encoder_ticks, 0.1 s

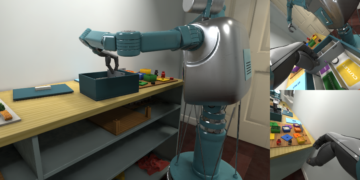R joints -3 147 -22 94 31 57 100, 499 -372 1042, -5 32 -95, 81 57 15, 48, tips 15 15 124, 21 78 126, 4 78 125. L joints 79 75 -61 85 129 -93 -86, 450 384 908, -2 -15 -99, 13 98 -15, 0, tips 15 -41 123, 24 -53 125, 6 -53 125. Torso joints 197. Base. Camera -266 1022 1068, 63 -73 -27, -75 -66 2
2017,3720,1803,3117,2398,2700,3180,48,15,15,124,21,78,126,4,78,125,2952,2897,1350,3010,3518,990,1072,0,15,-41,123,24,-53,125,6,-53,125,197,0,0,2048

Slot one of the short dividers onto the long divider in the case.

2017,3720,1803,3117,2398,2700,3180,48,16,15,124,21,78,126,4,79,125,2949,2897,1349,3010,3517,993,1069,0,21,-84,94,16,-25,109,4,-30,109,197,0,0,2048
